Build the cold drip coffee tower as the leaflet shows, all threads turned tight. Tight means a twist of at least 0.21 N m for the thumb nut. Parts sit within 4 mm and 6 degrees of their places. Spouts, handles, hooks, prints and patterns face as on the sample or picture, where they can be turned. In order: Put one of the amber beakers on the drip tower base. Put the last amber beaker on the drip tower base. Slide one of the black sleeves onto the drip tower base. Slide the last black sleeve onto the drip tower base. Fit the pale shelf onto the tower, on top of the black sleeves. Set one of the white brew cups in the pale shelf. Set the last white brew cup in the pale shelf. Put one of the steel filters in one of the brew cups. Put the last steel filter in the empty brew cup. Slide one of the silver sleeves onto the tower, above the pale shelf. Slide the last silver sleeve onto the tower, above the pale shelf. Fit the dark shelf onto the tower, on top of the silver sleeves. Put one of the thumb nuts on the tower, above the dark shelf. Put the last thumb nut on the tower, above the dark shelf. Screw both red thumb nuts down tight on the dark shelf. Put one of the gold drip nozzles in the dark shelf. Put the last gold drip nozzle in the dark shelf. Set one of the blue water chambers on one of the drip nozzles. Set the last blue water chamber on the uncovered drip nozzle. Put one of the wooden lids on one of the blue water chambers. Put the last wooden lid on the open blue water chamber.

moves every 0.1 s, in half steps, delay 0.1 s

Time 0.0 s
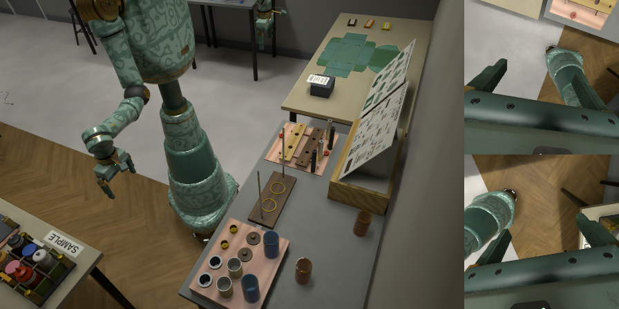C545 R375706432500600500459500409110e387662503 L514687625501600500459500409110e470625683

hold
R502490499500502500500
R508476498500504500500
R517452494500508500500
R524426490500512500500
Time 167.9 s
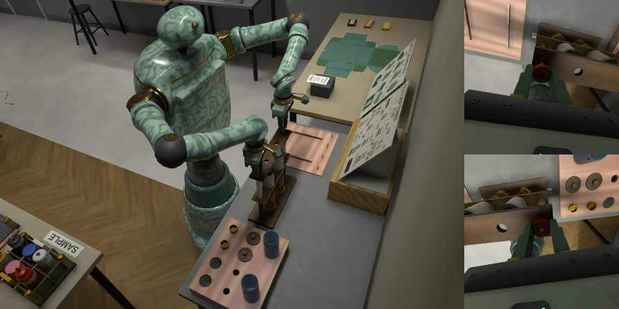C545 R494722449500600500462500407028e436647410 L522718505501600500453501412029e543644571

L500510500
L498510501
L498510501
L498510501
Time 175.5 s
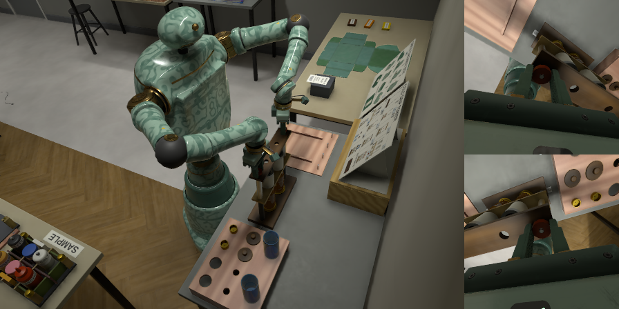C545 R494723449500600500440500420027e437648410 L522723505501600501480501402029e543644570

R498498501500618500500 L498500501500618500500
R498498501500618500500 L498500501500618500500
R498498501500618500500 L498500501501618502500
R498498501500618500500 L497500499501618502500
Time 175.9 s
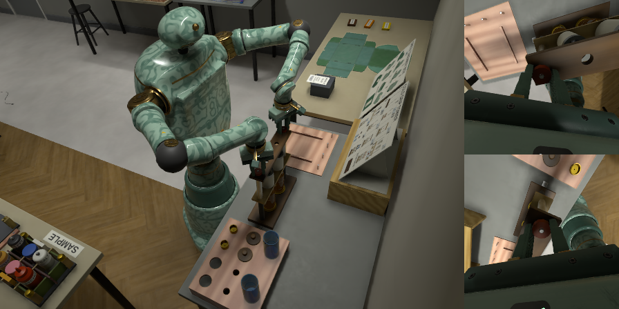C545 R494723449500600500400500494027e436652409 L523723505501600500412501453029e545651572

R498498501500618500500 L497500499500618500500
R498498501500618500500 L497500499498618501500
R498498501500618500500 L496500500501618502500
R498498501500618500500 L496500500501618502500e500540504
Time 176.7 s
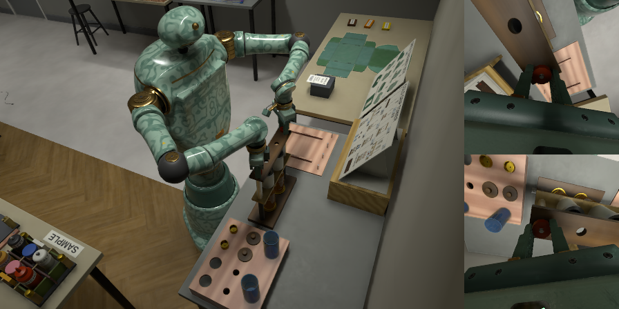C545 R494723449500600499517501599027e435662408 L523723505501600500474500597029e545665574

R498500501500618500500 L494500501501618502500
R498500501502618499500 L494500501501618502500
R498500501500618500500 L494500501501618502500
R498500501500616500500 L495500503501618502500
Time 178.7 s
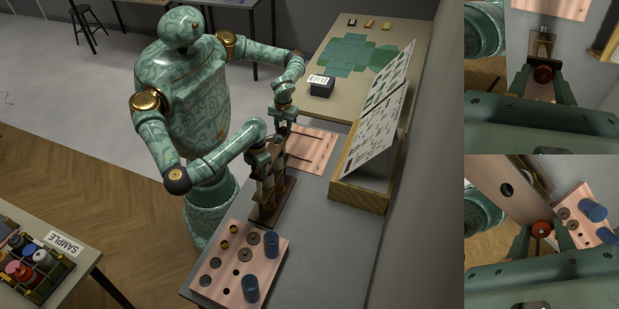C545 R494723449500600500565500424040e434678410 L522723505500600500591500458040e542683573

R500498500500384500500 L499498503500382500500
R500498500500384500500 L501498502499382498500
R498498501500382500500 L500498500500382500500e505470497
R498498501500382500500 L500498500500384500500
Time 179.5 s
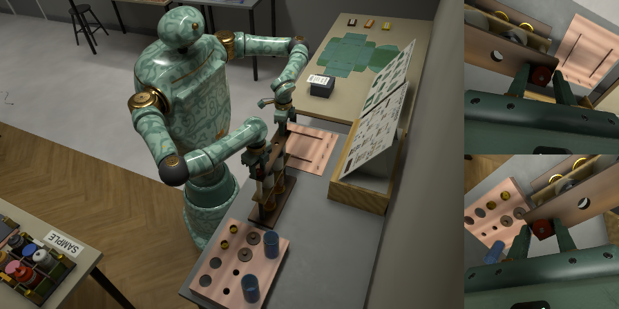C545 R494723449500600500561500579040e435665408 L522723505500600500521500598040e545668574

R500498500500382500500 L500498500500382500500
R500498500500382500500 L498498501500382500500e501476497
R498498501502384499500 L498498501500384500500
R498498501502384499500 L499500503500384500500
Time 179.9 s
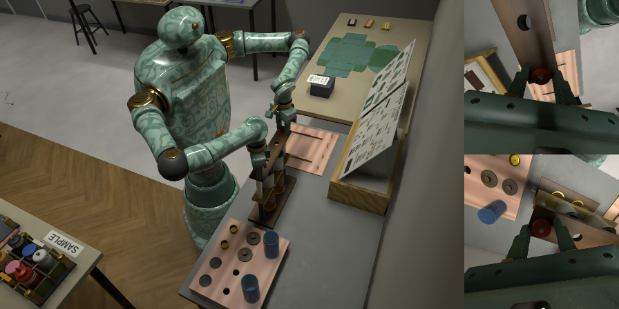C545 R494723449500600499466501594040e435658408 L522723505501600500429501570040e545660573

R500498500499384498500 L500498500500382500500
R500500500500382500500 L500498500500382500500
R500500500500382500500 L500498500500382500500
R500498500500382500500 L500498500500382500500
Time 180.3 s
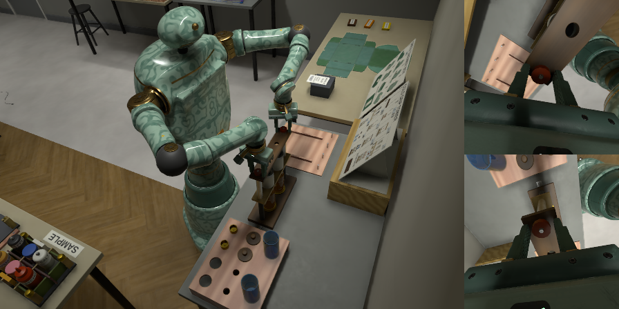C545 R494723449500600500410500543040e436654409 L522723505501600500400501499040e545655572

R498498501500384500500 L498498501500384500500
R498498501500384500500 L498498501500384500500
R498500501500382500500 L498500501500382500500
R500498500500386500460 L500500500500386500460
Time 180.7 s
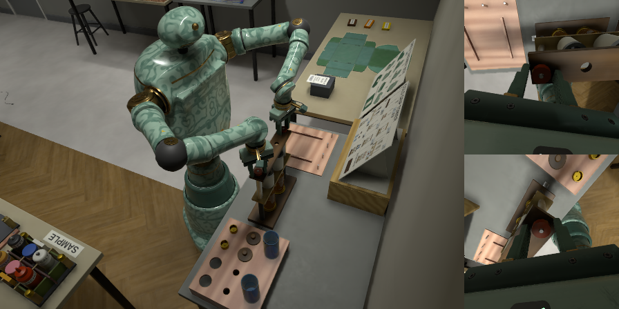C545 R494723449500600500416500446040e436648410 L522723505501600500447501415040e543646570

R500498500500424500500 L501498502498422501500
R500498500500470500500
L501498502499496498500
R498500501500504500500 L501498502499504498500
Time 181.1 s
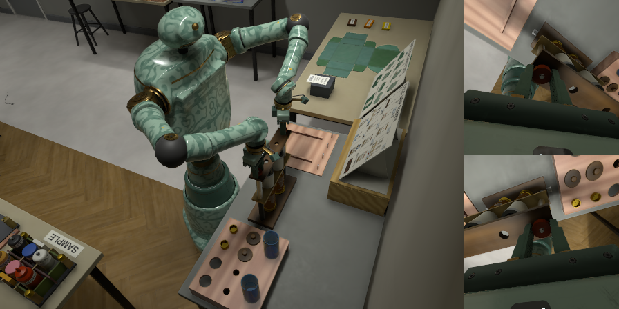C545 R494723449500600500448500414029e437647410 L522723505500600500491500400028e543643569

R498500501500542500500 L500498500500542500500
R498500501500588500500 L500498500500588500500
R498500501500612500500 L500498500500612500500
R498500501500618500500 L498498501500620500500e507538510
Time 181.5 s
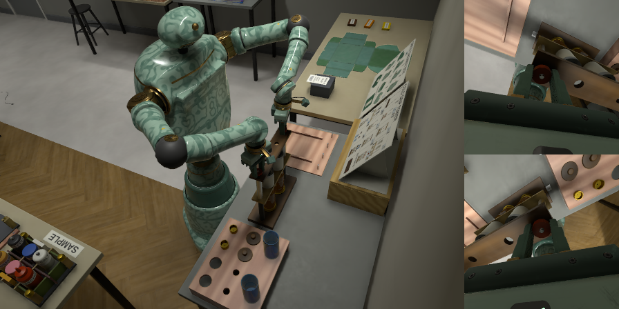C545 R494723449500600500417500445029e436649410 L522723505500600500450500413028e544647571

R498500501500618500500 L498498501500620500500
R498500501500618500500 L498498501500618500500
R498500501500618500500 L497498499500618500500
R498500501500618500500e498530496 L497498499500618500500
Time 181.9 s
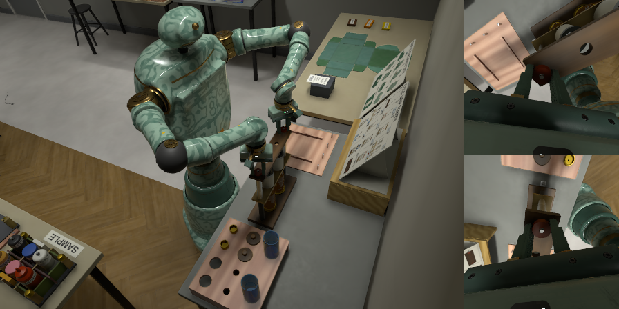C545 R494723449500600500402500520029e436652409 L523723505501600500403501475028e545653572

R498500501500618500500 L497498499500618500500
R498500501502618499500 L496498500500618500500
R498500501502618499500 L496498500501618502500
R498500501500618500500 L496498500501618502500
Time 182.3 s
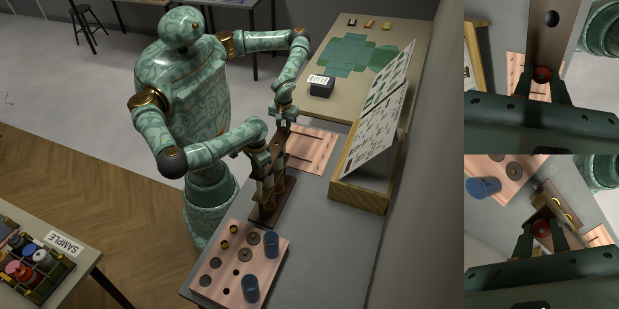C545 R494723449500600500465501594029e435659408 L523723505501600500427501569028e545661573

R498500501500618500500 L496498500500618500500e499538503
R498500501500618500500 L494498501500618500500
R498500501500618500500 L494498501501618502500
R498500501500618500500 L494498501501618502500
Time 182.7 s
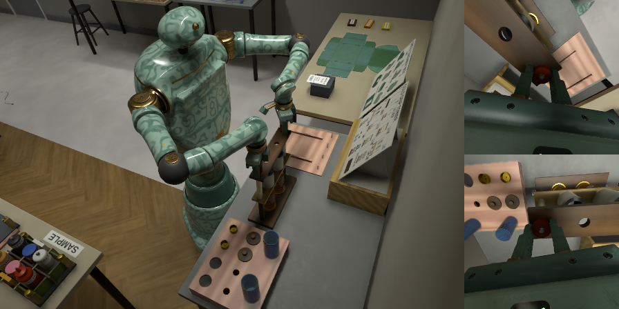C545 R494723449500600499541501591029e435664408 L523723505501600500497500600028e545667574

R498500501500618500500 L494498501501618502500
R498500501500618500500 L496498502501618502500
R498500501500618500500 L496498500501618502500
R498500501500618500500 L496498500501618502500e492538497
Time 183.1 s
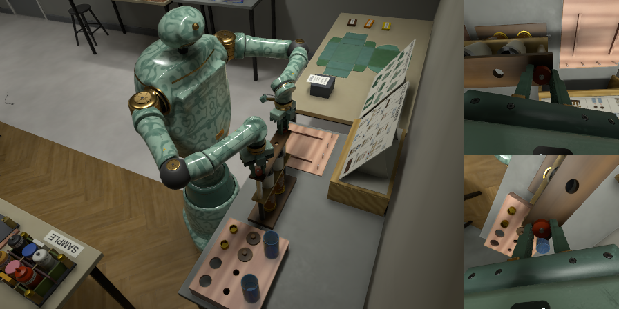C545 R494723449500600499597500524029e434670408 L523723505501600500576499565027e544673574

R498500501500616500500 L496498500501618502500
R498500501500616500500 L496498500501618502500
R498500501499618498500 L496498500501618502500
R498500501499616498500 L496498500499616503500
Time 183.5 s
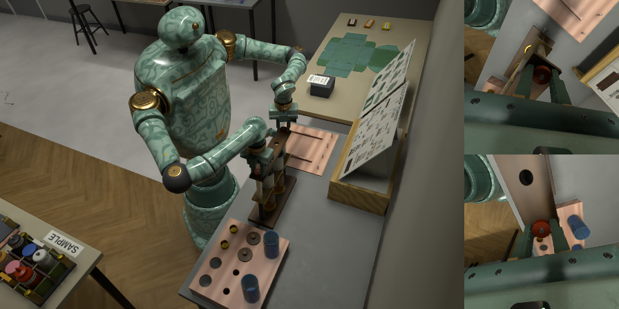C545 R494723449500600499580500440029e434676409 L523723505501600500598499481027e543681573

R498500501502578499500 L494498501499578503500
R498500501502530499500 L494498501501530502500
hold
hold
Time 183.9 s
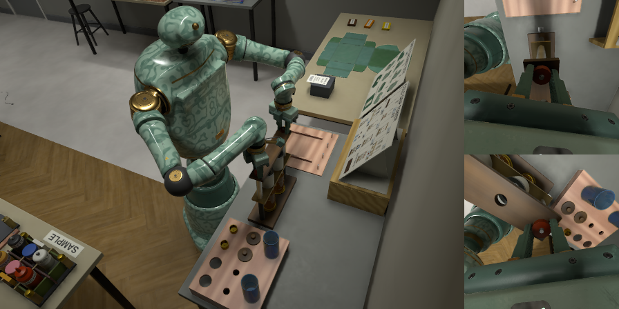C545 R494723449500600500534500406028e434681410 L523723505501600500572499431027e541685573

hold
L498498501500500500500
hold
R498500501500500500500
hold
R498500501500500500512 L498498501500500500513
hold
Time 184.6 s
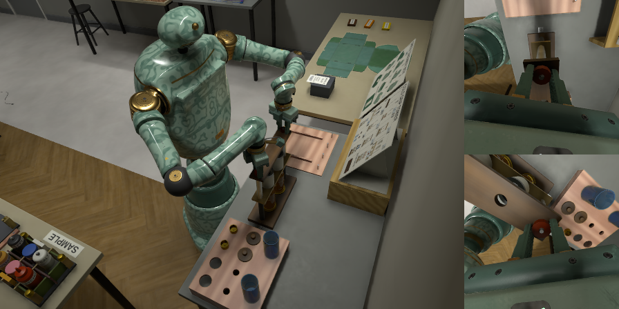C545 R494723449500600500534500406030e434681410 L523723505501600500571499430038e541685573

hold
hold
L500500500500498500500
R500498500500472500500 L498500501500468500500
R500498500500426500500 L496500500500420500500
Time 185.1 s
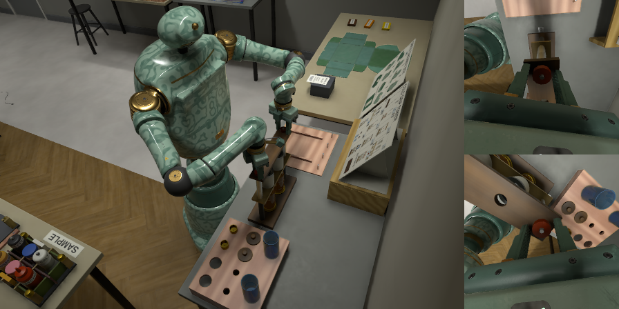C545 R494724449500600500534500406040e434681410 L523723505501600500572499430040e541685573

R500498500500398500500 L496498500500392500500
R498498501500392500500 L498498501500384500500
R498498501500392500500 L500498500498382501500e507472505
R500498500500392500500 L500498500499382498500
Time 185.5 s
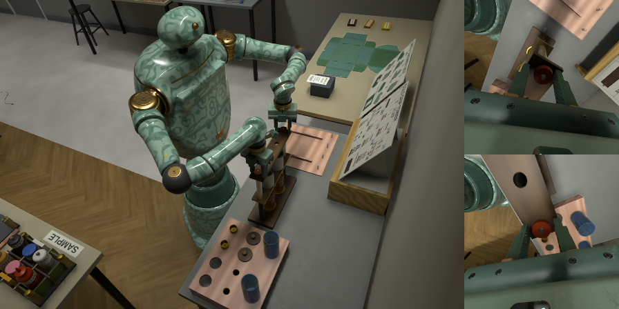C545 R494723449500600500585500448040e434675409 L522723505501600500600499496040e543678573

R500498500499392498500 L498498501500382500500
R498500501499392498500 L498498501500382500500
R498500501500390500500 L500498500500382500500
R500498500500390500500 L500498500499384498500
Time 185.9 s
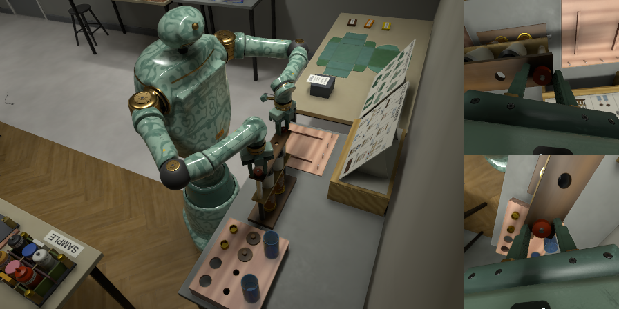C545 R494724449500600499596500528040e434669408 L522723505500600500565500576040e545671574

R500498500500392500500 L501500502499384498500
R498498501500392500500 L499498503500382500500e501474497
R500498500500390500500 L498498501500382500500
R500500500500392500500 L500498500500382500500
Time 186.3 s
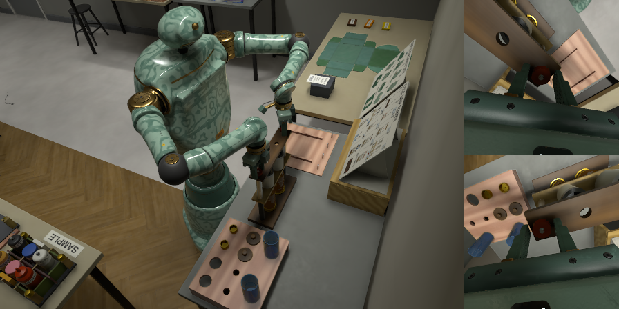C545 R494723449500600500535500594040e435661408 L522723505501600500471500596040e545663573

R498500501500392500500 L500498500500382500500
R498498501500390500500 L498498501500384500500
R500498500500390500500 L498500501500384500500
R500498500500392500500 L500500500500382500500
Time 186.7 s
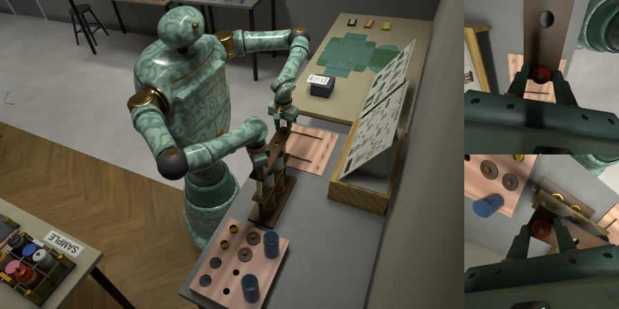C545 R494723449500600500463500593040e435658408 L522723505501600500412501547040e545658573

R498498501500392500500 L500498500500382500500
R498500501500392500500 L498498501500382500500
R498500501500392500500 L498498501499382498500
R501498502500390500500 L500498500499384498500
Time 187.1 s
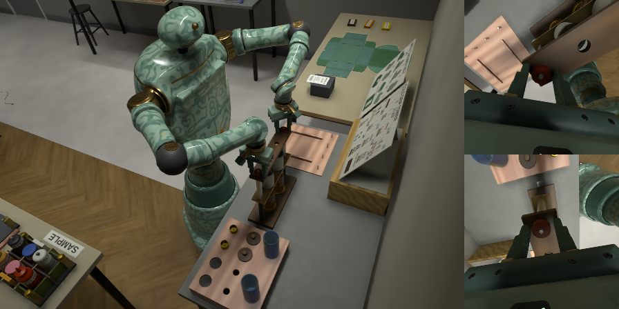C545 R494724449500600499404500526040e436652409 L522723505501600500413501450040e544649571

R500498500500390500500 L500498500500384500500e497474495
R500498500500392500500 L500498500498382501460
R500500500500392500500 L498498501498412501500
R498500501500392500460 L498498501500462500500
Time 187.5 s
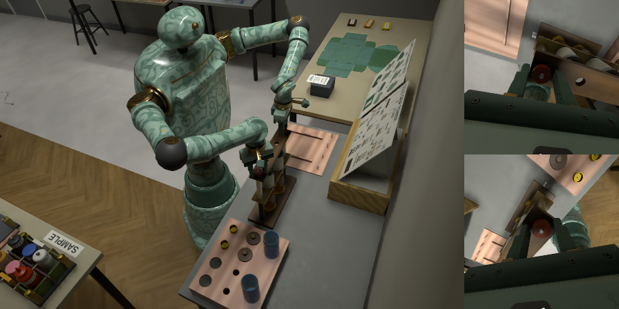C545 R494723449500600500411500455040e437649410 L523723505501600500473500404039e543644570

R498498501500420500500
R498498501500464500500
hold
hold
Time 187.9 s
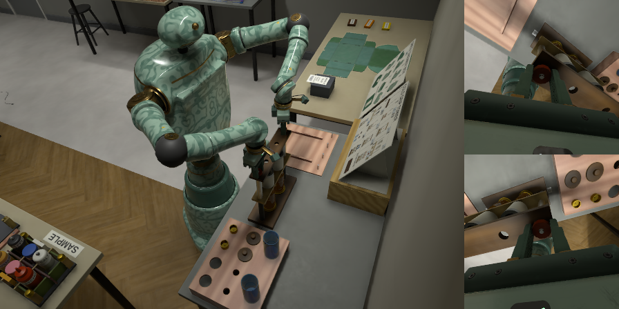C545 R494724449500600500449500414029e437647410 L523723505500600500490500401028e543643569

R498498501500532500500 L498498501500532500500
R498498501500580500500 L498498501500580500500
R498498501500610500500 L498498501500608500500
R498498501500616500500 L498500501500616500500
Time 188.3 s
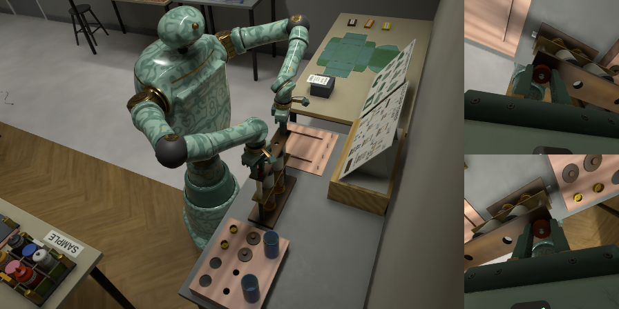C545 R494724449500600500427500432029e437648410 L523723505501600500462500407028e543645570

R498498501500618500500 L498500501500618500500
R498498501500618500500 L498500501500618500500
R498498501500618500500 L498500501500618500500
R499498503502618499500 L496500502500618500500
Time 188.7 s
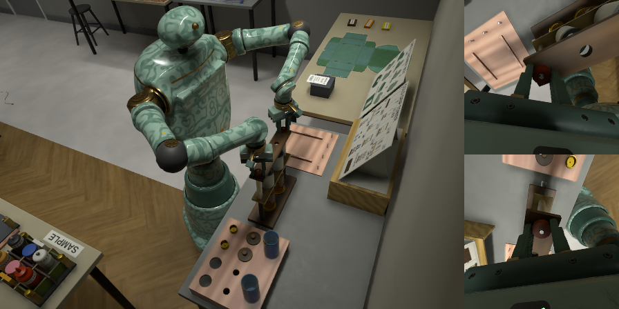C545 R494724449500600499401500514029e436652409 L523723505501600500404501471028e545652572

R499498503502618499500 L496500502500618500500
R498498501500618500500 L496500500500618500500
R498498501500618500500 L496500500500618500500e501536502
R500498500500618500500 L496500500500618500500
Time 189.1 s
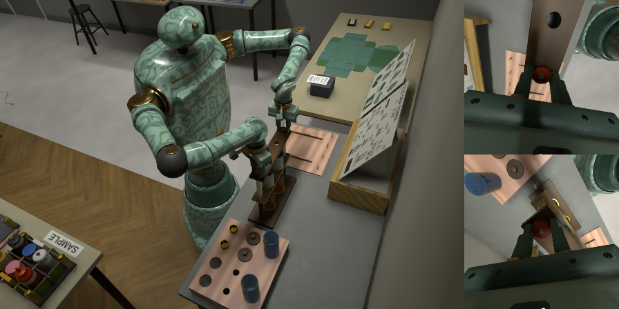C545 R494724449500600499449501586029e435656408 L523723505501600500418501557028e545658573

R500498500502618499500 L496500500501618502500
R500498500502618499500 L496500500501618502500
R500498500500618500500 L496500500500618500500
R500498500500618500500 L496500500500618500500
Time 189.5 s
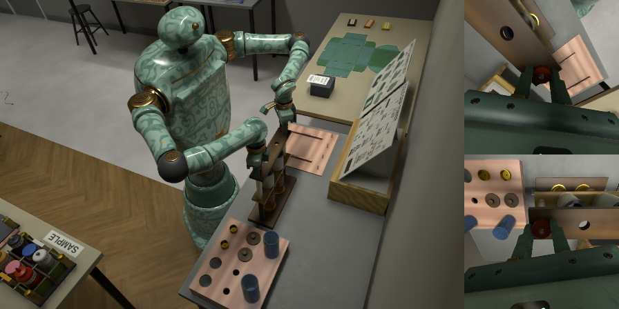C545 R494724449500600500536500593029e435662408 L523723505501600500493500600028e545666574

R500498500500618500500 L495500503500618500500e496536500
R500498500500618500500e496536502 L495500503501618502500
R500498500500618500500 L495500503501618502500
R499498498499618498500 L494500501500618500500
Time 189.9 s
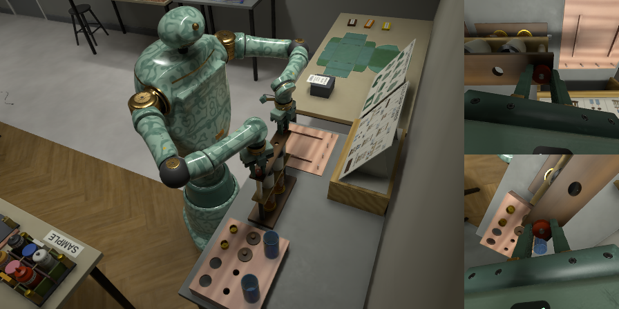C545 R494724449500600500595500530029e434669408 L523723505501600500574500568028e544673574

R499498498500618500500 L494500501500618500500
R497498499500618500500 L495500503501618502500e491538496
R498498501500618500500 L495500503501618502500
R498498501500618500500 L495500503501618502500
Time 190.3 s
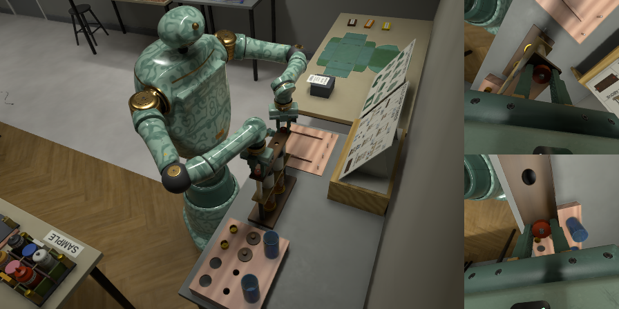C545 R494724449500600500576500435029e434677409 L523723505501600500596499474028e542682573

R498498501500586500500 L495500503501588502500
R498498501500538500500 L496500500501540502500
hold
hold
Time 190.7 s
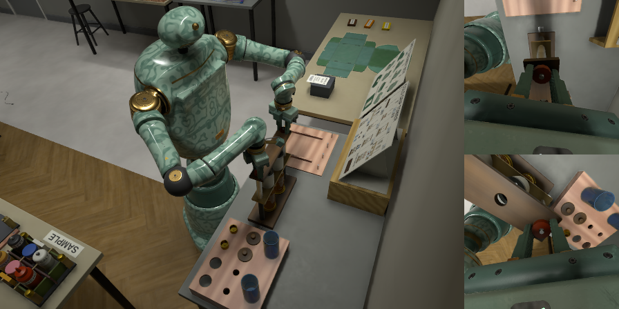C545 R494724449500600500535500406029e434680410 L523723505501600500571499430028e541685573

R498498501500500500500
R498498501500500500511 L495500503500500500512
hold
hold
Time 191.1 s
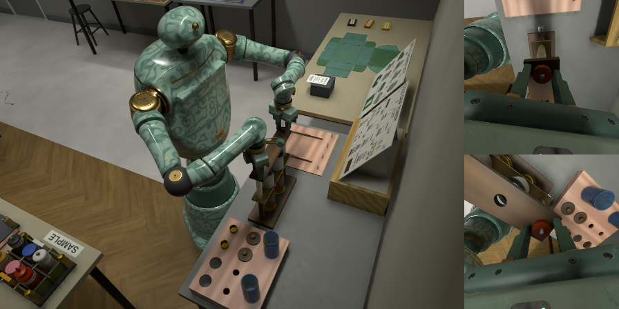C545 R494724449500600500535500406040e434680410 L522723505501600500571499429040e541685573

hold
R500500500
R500500500500470500500 L499498498500470500500
R498500501500424500500 L499498498500426500500
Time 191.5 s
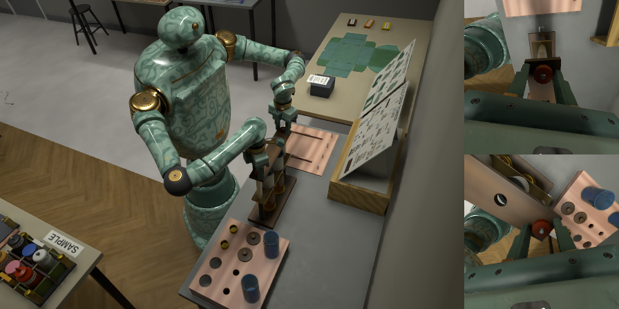C545 R494724449500600500543500410040e434680410 L522723505501600500577499436040e542684573

R498498501500398500500 L500498500500400500500e508474503
R498498501500390500500 L501498502500392500500
R500498500500388500500 L501498502500390500500
R500498500500388500500 L498498501500390500500
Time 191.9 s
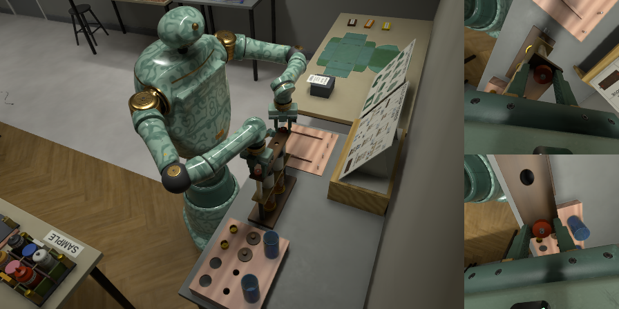C545 R494724449500600500595500470040e434673409 L523723505500600500599499511040e543677574

R500498500500390500500 L498498501500392500500
R498498501500390500500 L500498500500392500500
R498498501499390498500 L500498500499392498500e504478503
R500498500499390498500 L500498500499392498500
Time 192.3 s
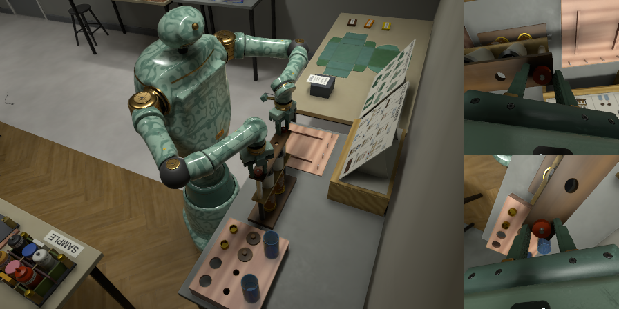C545 R494724449500600500591500542040e435668408 L523723505500600500567500574040e544672574

R500498500500388500500 L498500501500392500500
R498498501500388500500 L498500501500392500500
R498498501500390500500 L500498500500392500500
R500498500500388500500 L500498500500390500500
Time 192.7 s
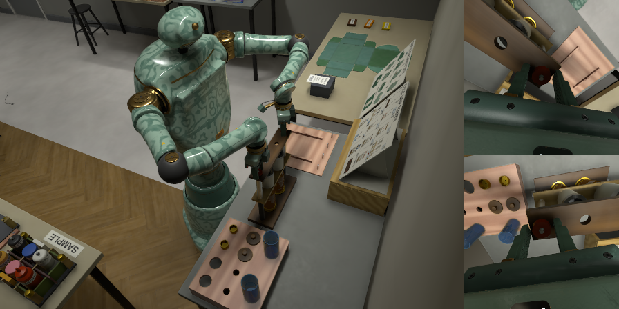C545 R494724449500600500528500596040e435662408 L522723505501600500491500600040e545666574

R500498500500388500500 L499498503500390500500
R498500501500390500500 L499498503500392500500
R498500501500390500500 L498498501500392500500
R500498500500388500500 L500498500500392500500
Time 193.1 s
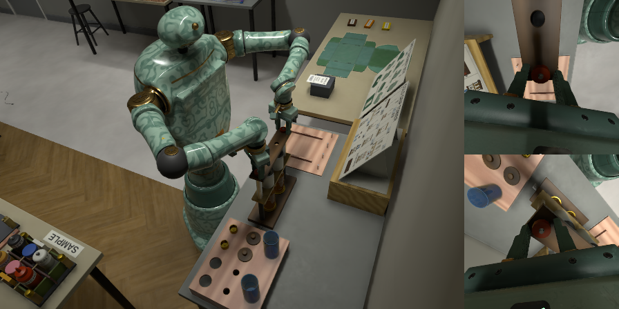C545 R494724449500600500447500585040e435657408 L522723505501600500420501560040e545660573

R500498500500388500500 L500498500500392500500
R499498503500390500500 L500500500500392500500
R499498503500388500500 L498500501500390500500
R500498500500388500500 L498498501500390500500
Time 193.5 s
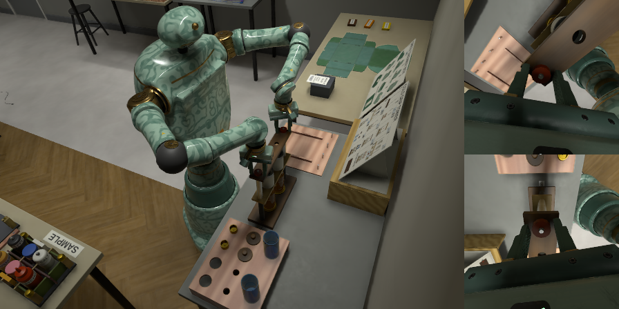C545 R494724450500600500400500505040e436651409 L522723505501600500404501472040e545651572

R500498500500390500500 L498498501500392500500
R498500501500390500460 L500498500500392500500
R498498501500418500500 L500498500500392500500e495476498
R500498500500464500500 L500498500499392498460
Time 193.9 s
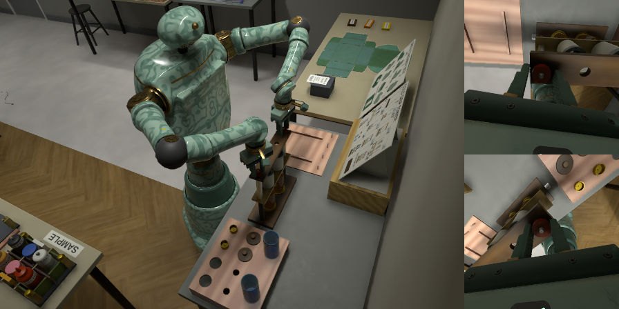C545 R494723449500600500421500439029e437648410 L522723505500600500447500415040e544646570

L501498502499420498500
L498498501500464500500
hold
R500498500500500500500
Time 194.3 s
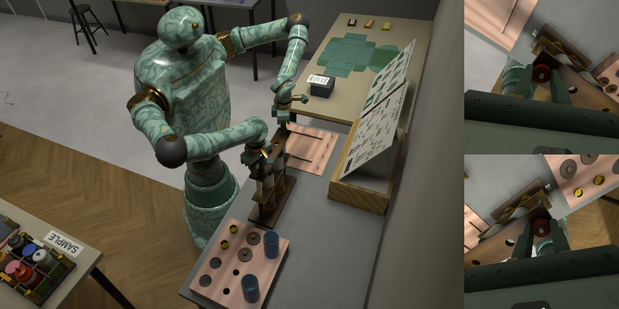C545 R494723449500600500426500433029e437648410 L523723505501600500492500400029e543642569

L498500501500530500500
L498500501500574500500
R500498500500528500500 L498500501500602500500
R500498500500570500500 L498500501501610502500
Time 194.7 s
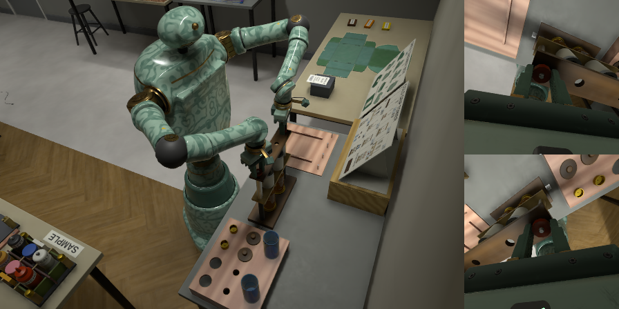C545 R494723449500600500425500434029e437648410 L523723505501600500457500410029e543644570

R500498500500598500500 L498500501501610502500
R500500500500606500500 L498500501500608500500
R500500500500606500500 L498500501500608500500
R500500500500604500500 L498500501500608500500
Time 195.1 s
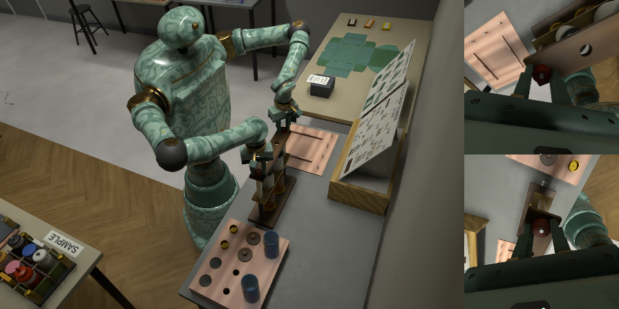C545 R494724449500600500400500501029e436650409 L523723505501600500404501471029e544651572

R498500501500604500500 L497500499501608502500
R498500501500604500500 L496500500501608502500
R498500501500606500500 L496500500500610500500
R498500501500606500500 L496500500500610500500
